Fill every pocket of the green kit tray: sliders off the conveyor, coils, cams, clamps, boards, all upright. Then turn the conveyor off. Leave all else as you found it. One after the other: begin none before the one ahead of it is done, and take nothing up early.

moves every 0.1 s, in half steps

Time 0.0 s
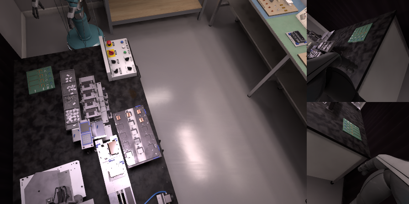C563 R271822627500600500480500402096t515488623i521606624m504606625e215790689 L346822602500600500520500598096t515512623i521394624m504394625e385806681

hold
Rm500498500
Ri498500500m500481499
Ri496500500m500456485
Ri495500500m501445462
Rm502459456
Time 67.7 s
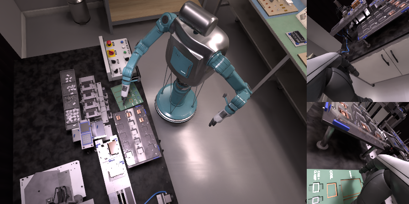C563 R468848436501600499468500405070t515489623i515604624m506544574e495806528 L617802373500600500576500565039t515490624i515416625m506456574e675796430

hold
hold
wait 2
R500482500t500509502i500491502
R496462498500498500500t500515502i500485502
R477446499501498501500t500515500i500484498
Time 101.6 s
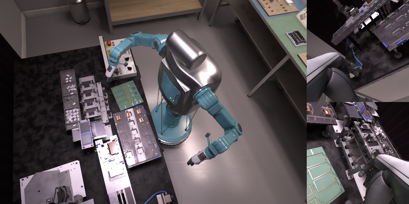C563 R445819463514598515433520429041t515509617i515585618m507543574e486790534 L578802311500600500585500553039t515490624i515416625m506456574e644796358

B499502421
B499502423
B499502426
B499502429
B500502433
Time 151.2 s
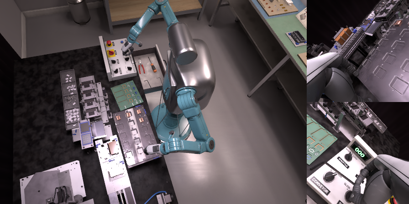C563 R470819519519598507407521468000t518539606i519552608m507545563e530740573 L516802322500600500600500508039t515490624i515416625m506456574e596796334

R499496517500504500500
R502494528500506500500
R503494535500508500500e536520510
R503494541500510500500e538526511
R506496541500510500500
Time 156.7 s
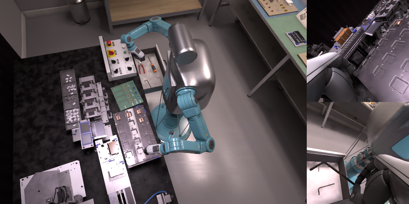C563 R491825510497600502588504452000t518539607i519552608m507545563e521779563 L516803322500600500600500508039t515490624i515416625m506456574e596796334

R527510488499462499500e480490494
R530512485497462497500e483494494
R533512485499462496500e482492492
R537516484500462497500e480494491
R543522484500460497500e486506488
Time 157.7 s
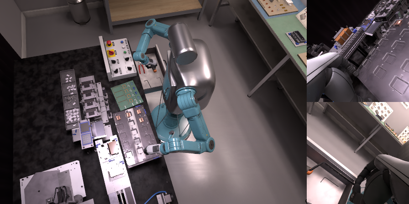C563 R518841501501600501597499523000t518539607i519552608m507545563e516783557 L516803322500600500600500507039t515490624i515416625m506456574e596796334

R573584484500482500500
R557594488500488500500
R540602490500492500500
R523608495500494500500
R509610497t502508497
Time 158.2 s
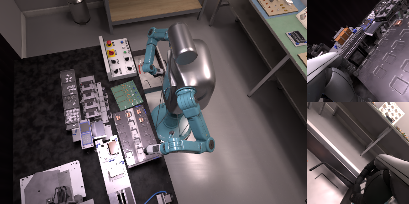C563 R532867498501600501594499533000t518539607i519552608m507545563e520796550 L516802322500600500600500508039t515490624i515416625m506456574e596796334

R500612500
R500610500
R501604501
R501596501
R500576500
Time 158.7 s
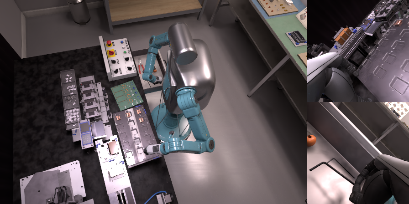C563 R532896498501600501594498534000t518539607i519552608m507545563e523806540 L516802322500600500600500507039t515490624i515416625m506456574e596796334

R500554500
R500534500
R500522500
R499514499
R500510500
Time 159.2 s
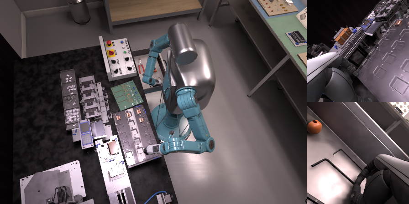C563 R532905498501600501594499534000t518539606i519552608m507545563e524810534 L516802322500600500600500507039t515490624i515416625m506456574e596796334

R500508500
R500506500
hold
hold
hold
R500500500499500501500t500504499i501494495
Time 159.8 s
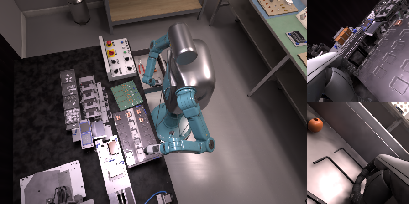C563 R532906498500600501594499534000t518539606i519552608m507545563e524810534 L516803322500600500600500507039t515490624i515416625m506456574e596796334

Rt499500500i500499500
R500494500499500501500t500499500i500501500
R500486500t500498500i500502500
R500476500t500497500i500503500
R500468500t500497500i500503500
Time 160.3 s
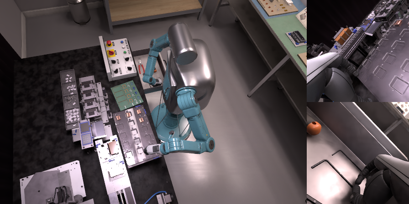C563 R532903498499600500594500534000t518537607i519554608m507545563e524809536 L516803322500600500600500507039t515490624i515416625m506456574e596796334

R500456500t500496500i499506500m500499505
R499444501t500498500m500498507
R500428500m500499509
R500416500
R500408500
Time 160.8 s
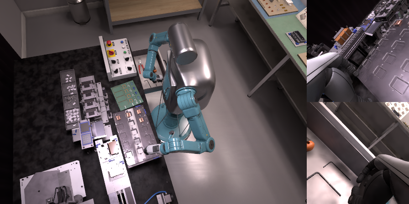C563 R532884498499600500594501534003t518534607i518560608m507543572e523802545 L516803322500600500600500507039t515490624i515416625m506456574e596796334

R500404500m500500502
R500406500
R500410500
R500422500
R500440500
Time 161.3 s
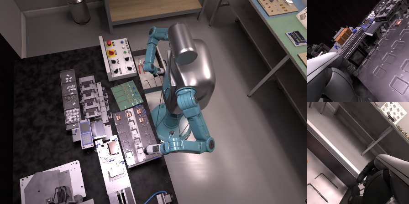C563 R532861498499600500594501534003t518534607i518560608m507543574e521794552 L516803322500600500600500507039t515490624i515416625m506456574e596796334

R500466500
hold
hold
hold
R499500499
hold
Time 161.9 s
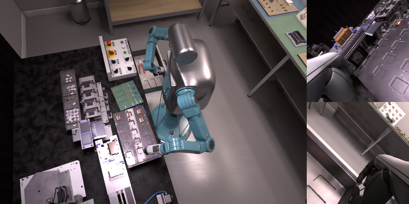C563 R532858498500600500594500534003t518534607i518560608m507543574e520793553 L516803322500600500600500508039t515490624i515416625m506456574e596796334

R499500499
R499500499
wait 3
R501502499500502500500
R506504495497506500500
R510506490496514498500
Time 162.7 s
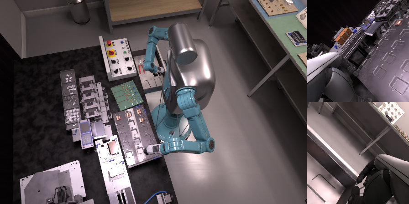C563 R533859497500600499595501531003t518534607i518560608m507543574e521793553 L516803322500600500600500507039t515490624i515416625m506456574e596796334

R516510485494520500500
R521514478493528498500
R524516472492534497500
R525516471489542497500
R525518468489548497500
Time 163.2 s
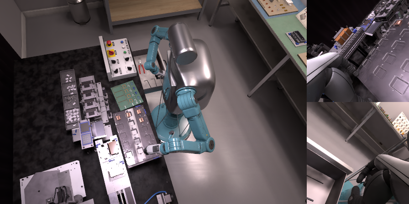C563 R538863490500600492600499500003t518534607i518560608m507543574e526794555 L516803322500600500600500507039t515490624i515416625m506456574e596796334

R524518464490554495500
R521516461489562494500e546500520
R515514461490568493500e552496523
R510514466489572491500
R502512470490574490500
